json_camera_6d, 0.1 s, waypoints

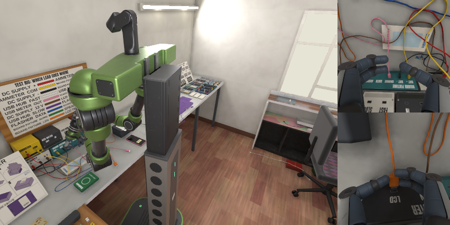R -561 148 1550, -12 88 46, -46 36 -81, 12, tips 0 -16 127, 12 10 129, -12 16 130. L -626 233 1227, -12 80 59, -64 39 -66, 21, tips 0 20 129, 12 -19 131, -12 -18 131. Base. Camera 1757, 2 -86 -50
{"right": {"position": [-0.561, 0.148, 1.550], "rotation": [0.879, 0.311, -0.360, -0.460, 0.360, -0.812], "gripper": 0.012, "thumb": [0.000, -0.016, 0.127], "index": [0.012, 0.010, 0.129], "middle": [-0.012, 0.016, 0.130]}, "left": {"position": [-0.626, 0.233, 1.227], "rotation": [0.759, 0.456, -0.464, -0.640, 0.393, -0.660], "gripper": 0.021, "thumb": [0.000, 0.020, 0.129], "index": [0.012, -0.019, 0.131], "middle": [-0.012, -0.018, 0.131]}, "base": [0.000, 0.000, 0.000]}

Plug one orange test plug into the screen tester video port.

{"right": {"position": [-0.567, 0.147, 1.552], "rotation": [0.865, 0.325, -0.382, -0.481, 0.326, -0.813], "gripper": 0.000, "thumb": [0.000, -0.012, 0.125], "index": [0.012, 0.006, 0.128], "middle": [-0.012, 0.012, 0.128]}, "left": {"position": [-0.626, 0.234, 1.227], "rotation": [0.759, 0.456, -0.464, -0.640, 0.393, -0.660], "gripper": 0.021, "thumb": [0.000, 0.020, 0.130], "index": [0.012, -0.019, 0.130], "middle": [-0.012, -0.018, 0.131]}, "base": [0.000, 0.000, 0.000]}
